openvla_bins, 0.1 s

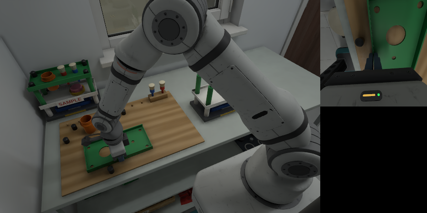R -151 197 743, 6 72 69, -38 -62 68, 3. Base. Camera 674, -5 -72 -69

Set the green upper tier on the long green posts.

128 125 125 128 128 128 0 128 128 128
